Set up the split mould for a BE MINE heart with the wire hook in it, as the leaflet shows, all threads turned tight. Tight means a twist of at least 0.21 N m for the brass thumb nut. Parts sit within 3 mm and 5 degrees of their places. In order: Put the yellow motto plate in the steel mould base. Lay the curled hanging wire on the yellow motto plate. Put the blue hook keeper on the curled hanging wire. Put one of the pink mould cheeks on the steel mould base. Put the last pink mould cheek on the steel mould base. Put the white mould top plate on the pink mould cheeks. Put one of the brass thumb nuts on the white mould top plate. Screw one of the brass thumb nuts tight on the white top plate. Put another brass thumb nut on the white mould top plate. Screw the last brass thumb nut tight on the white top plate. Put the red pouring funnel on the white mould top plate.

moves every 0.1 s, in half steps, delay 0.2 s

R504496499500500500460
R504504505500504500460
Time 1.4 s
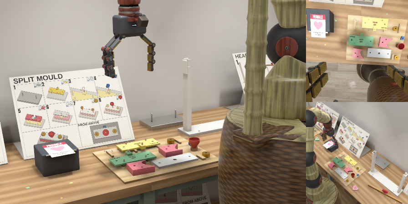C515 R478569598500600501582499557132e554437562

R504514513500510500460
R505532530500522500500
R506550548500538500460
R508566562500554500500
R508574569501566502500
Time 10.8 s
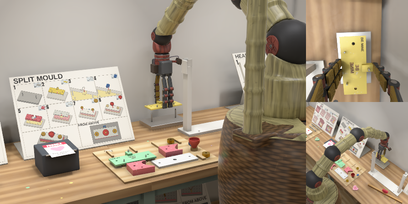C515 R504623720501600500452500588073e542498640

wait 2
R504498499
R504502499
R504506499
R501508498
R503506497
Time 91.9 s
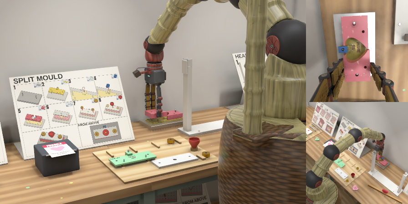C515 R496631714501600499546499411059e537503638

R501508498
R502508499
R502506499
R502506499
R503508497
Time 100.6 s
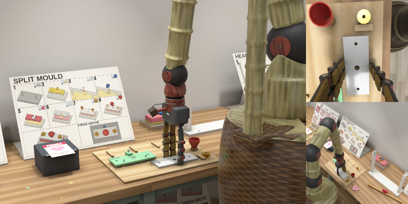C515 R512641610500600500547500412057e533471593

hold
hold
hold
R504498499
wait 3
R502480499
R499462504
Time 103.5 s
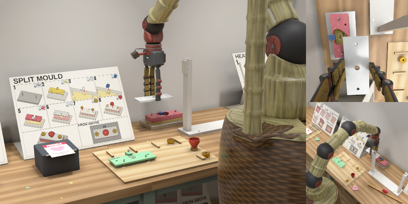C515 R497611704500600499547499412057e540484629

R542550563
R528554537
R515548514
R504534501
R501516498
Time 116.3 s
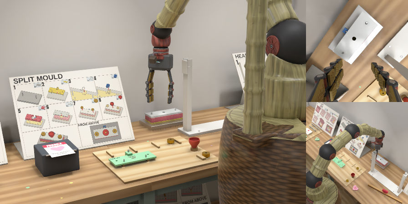C515 R501615701499600495598500478069e542485629

R498490459502428499500
R500492458502428501500
R502494460501428502500
R506496458501428502500
R506498458502428501500
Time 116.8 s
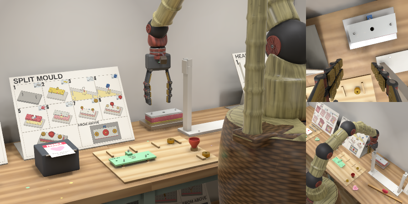C515 R500613691501600497591500542069e541479623

R512502444502428501500
R519506432501428502500
R526510419501428502500
R530516412501430502500
R532522407499432502500
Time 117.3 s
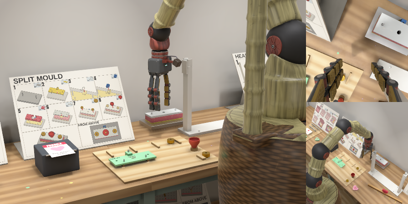C515 R503615676501600500547500588069e542471614

R531528409499434502500
R525538425499446502500
R519544444500460500500
R512542469498478501500
R507532488
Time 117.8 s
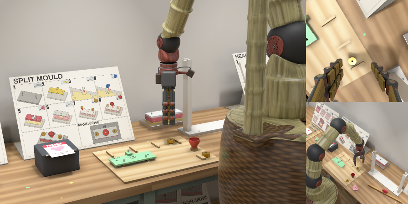C515 R509624655500600500496500600069e543469608

R506516498
R504504499
hold
hold
R504506499502500499472
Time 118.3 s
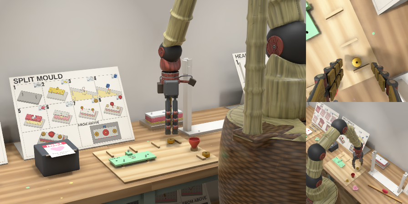C515 R510629654500600499493501600069e542471609

R504518499
R506526498
R504526499
R504526499
R504526499
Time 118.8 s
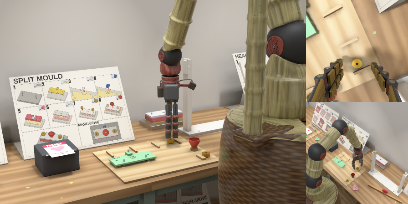C515 R510634653500600500493500600064e540475611

R502524499
R504522499
R502512499
R502502499
hold
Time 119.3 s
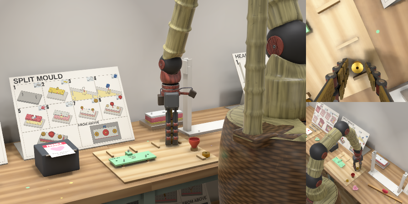C515 R511640653500600500493500600041e539479614

hold
hold
hold
R502496501
hold
R502496501
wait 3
R504498499502500499470
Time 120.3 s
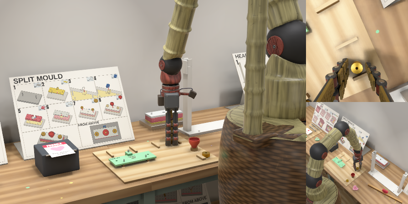C515 R510640654500600500493500600041e539479614

hold
R502496499
hold
hold
hold
hold
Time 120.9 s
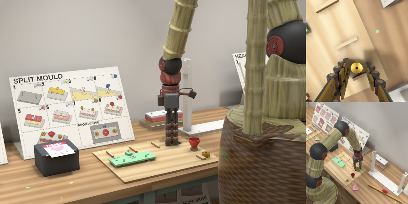C515 R511640654501600501493499600031e538479613

hold
hold
hold
hold
hold
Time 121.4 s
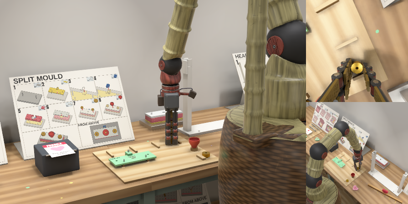C515 R511640654501600501493499600025e538479613

R502480499
R499462502
R486442510500494500500
R470434519498486501500
R450434534498474501500
R437444542498464501500
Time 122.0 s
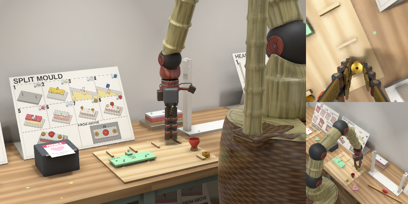C515 R509632655501600501490499599025e540473610

R435454547500460500500
R442458549501460502500
R454462554501460502500
R466468560501460502500
R479474569501462502500
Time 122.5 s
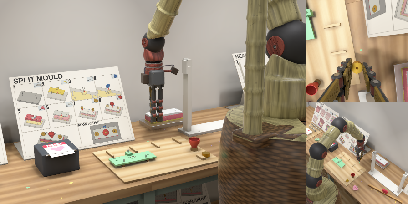C515 R493620667501600500459500591025e536474612

R488480572501462502500
R498484578501460502500
R503488580502460501500
R509492585502460501500
R514496588502460501500
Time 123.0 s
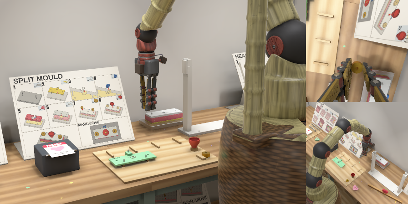C515 R489615685500600500430500571025e535480620

R517504591502462501500
R518514588502468499500
R516530568502478499500
R511542543502490501500
R507542517502496501500
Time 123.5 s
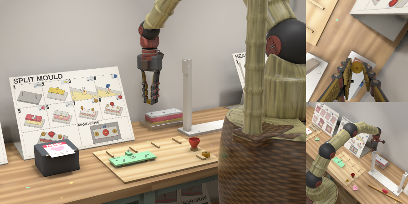C515 R492617709500600500411500545025e537493633

R503530503
R501516498
hold
hold
hold
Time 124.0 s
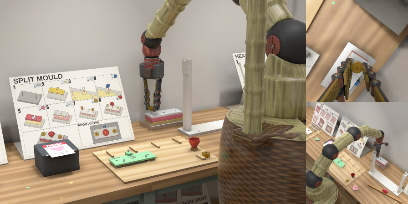C515 R493626712500600501409500542025e536499635

hold
hold
R501496498
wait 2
R501498498
R501502498
R502506499
R502508499
R502508499
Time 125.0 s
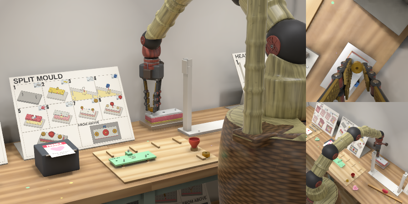C515 R493627712500600501409500542025e536500635

R501508498
R504506499
R501496498
hold
hold
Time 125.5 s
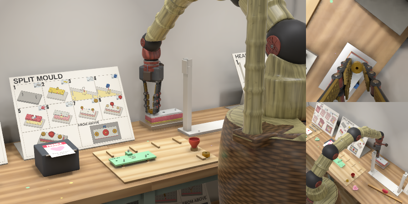C515 R493628712500600501409500542025e536501636

hold
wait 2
R504496499500544500500
R504498499500588500500
R504498499500610500500
R504498499500610500500
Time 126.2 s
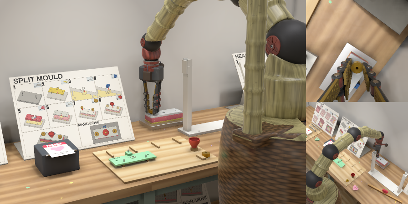C515 R493628712500600501420499559025e536500636

R502498499499612498500
R502498499499612498500
R504498499499610498500
R504498501500610500500
R504498501500612500500
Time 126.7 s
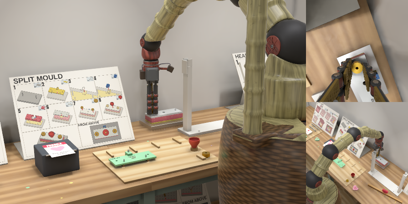C515 R493628712501600501506499600025e535501636

R504498501499612498500
R504498501499610498500
R504498501500610500500
R506498500500612500500
R506498500500612500500
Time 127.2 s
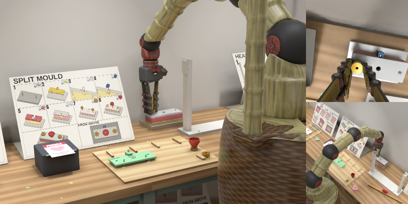C515 R493628712501600500586499550025e535501636

R506498500500612500500
R506498500499610498500
R506498498499610498500
R506498498499610498500
R506498498499612498500
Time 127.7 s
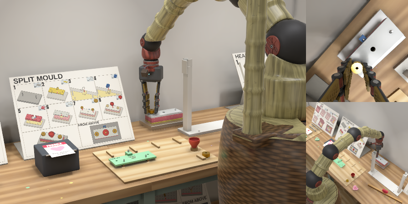C515 R493628712500600499589500455025e536501636

R506498498498612499500
R506498498498612499500
R506498498498604499500
R506498498498566499500
R506498498498526499500
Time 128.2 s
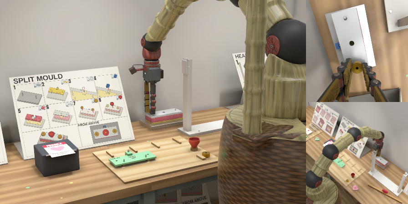C515 R493628712499600500511500401025e536501636

hold
hold
R504496499500500500500
hold
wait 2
R504496499500498500510
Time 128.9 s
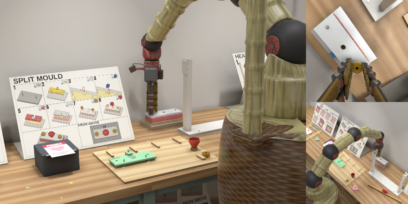C515 R493628712499600500490500400025e536500636

hold
hold
hold
hold
R499496498500500500500
R499498498500498500500
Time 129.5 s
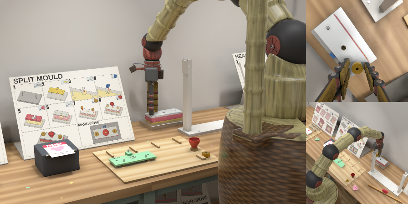C515 R493628712499600500491500400035e536500636

R501498498500464500500
R505498496500422500500
R506496498500396500500
R504496499500388500500
R502496499500388500500
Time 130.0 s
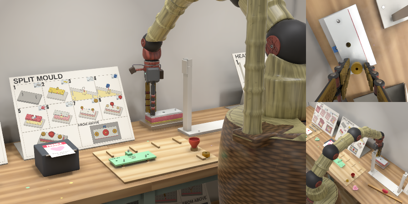C515 R493629712499600499536499407035e536501636

R501496498500390500500
R504496499501390502500
R504496499501388502500
R502496499501388502500
R500496500500390500500
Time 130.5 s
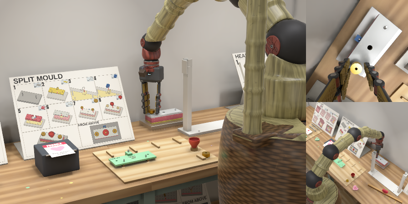C515 R493629712500600499598499479035e536501636

R502496499502390499500
R502496499501390502500
R501496498501388502500
R502496499501388502500
R501498498500390500500
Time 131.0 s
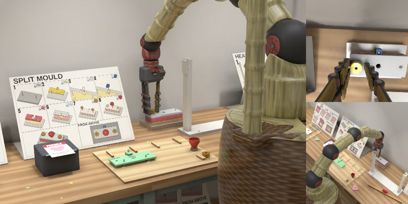C515 R493628712501600500571500571035e536501636

R502496499500390500500
R500496500502390501500
R502496499502390501500
R501496498501388502500
R501496498500388500500
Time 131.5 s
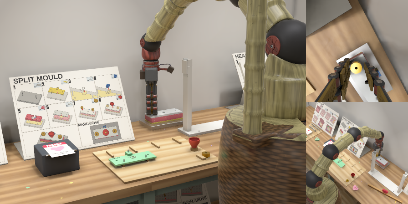C515 R493628713501600501480499598035e536501636

R501496498500390500500
R501496498501392502500
R501496498501424502500
hold
R501496498500494500500
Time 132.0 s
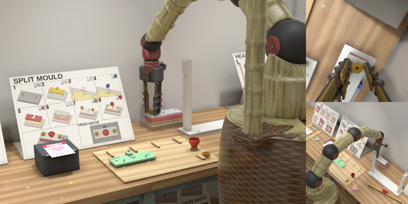C515 R493628712500600501410499544035e536500636

hold
R502496499500500500465
hold
hold
hold
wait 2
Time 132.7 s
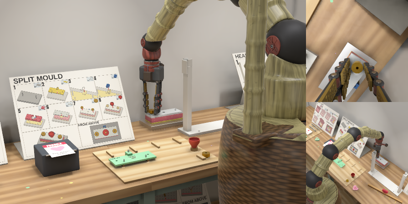C515 R493628712500600501409499542028e536500636

hold
hold
R503498497500504500500
R503498497500540500500
R503498497499584498500
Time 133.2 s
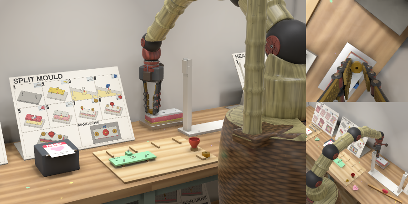C515 R493628712499600501410499543025e536500636

R504498499499614498500
R504498499500622500500
R504498499500622500500
R504498499500622500500
R504498499498622501500
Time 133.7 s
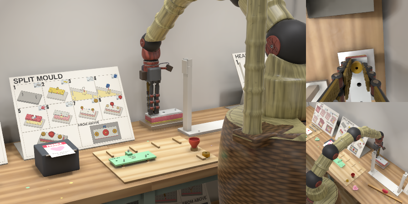C515 R493628712501600501480499598025e535501636

R504498499498622501500
R504498499499622498500
R504498499499622498500
R504498499500622500500
R504496499500622500500
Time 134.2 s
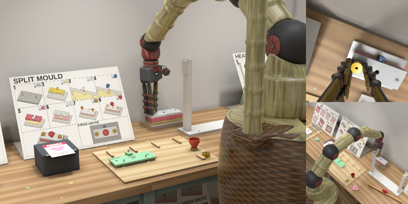C515 R493628712501600500577499563025e535501636

R504496499500622500500
R504496499499622498500
R504496499499622498500
R504496499499622498500
R504496499499622498500
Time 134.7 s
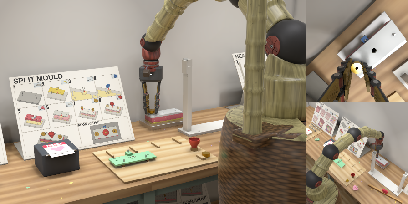C515 R493628712500600499592499461025e536501636

R504496499499622498500
R504496499499624498500
R504496499499620498500
R504496499499584498500
hold
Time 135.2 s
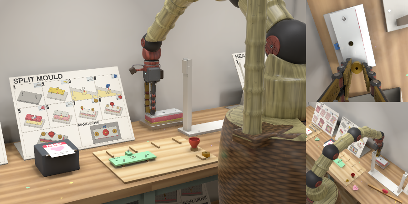C515 R493629712499600499508499400025e536501636

R506496498500508500500
R506496498500500500500
hold
R504496499500500500500
hold
hold
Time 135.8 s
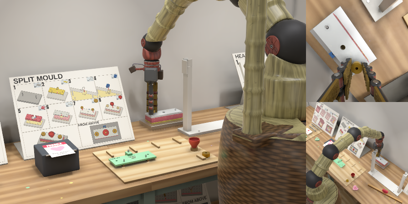C515 R493629712499600500491499400025e536500636

hold
R502496499500500500500
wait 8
R502496499500500500510
hold
hold
hold
hold
hold
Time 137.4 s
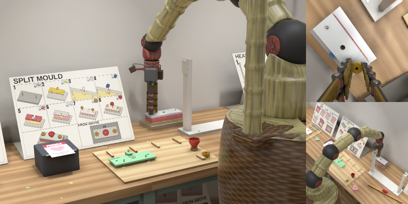C515 R493629712499600500490499400026e536501636

hold
hold
R503496497500486500500
R503496497500444500500
R506496498500408500500
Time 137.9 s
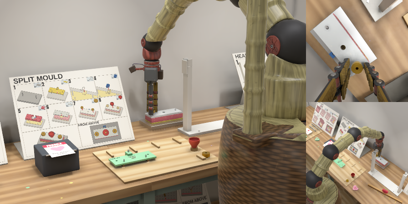C515 R493629712499600500491499400035e536501636

R504498499500392500500
R504498499500390500500
R501496498501388502500
R502494499501388502500
R502496499501388502500
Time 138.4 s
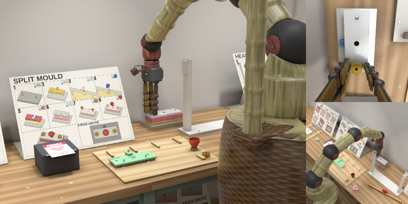C515 R493629712500600499568499427035e536501636

R502496499500390500500
R502496499502390499500
R502496499502390501500
R501496498501388502500
R502496499500388500500
